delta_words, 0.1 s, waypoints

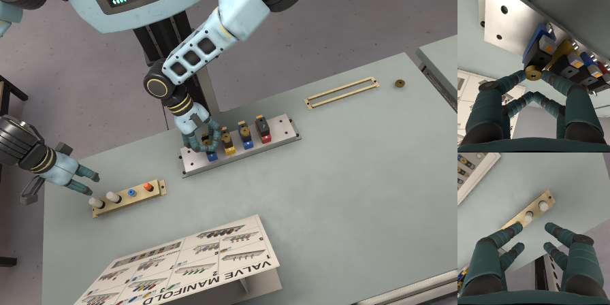R -455 592 228, 0 100 0, -94 0 35, 33, tips 18 -24 131, 19 25 131, -19 25 131, -19 -24 131. L -142 644 339, 31 90 -31, 71 -1 70, 18, tips 19 17 130, 19 -18 131, -19 -5 125, -19 5 125. Base. Camera 763, -12 89 43, 99 14 0

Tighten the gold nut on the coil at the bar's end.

R right 0 ccw 1i500499500m500500500r500500500 L left 1 up 1 near 1 ccw 1 tipleft 1 open 3t500502500i500498500m500498500r500502500 B499499500
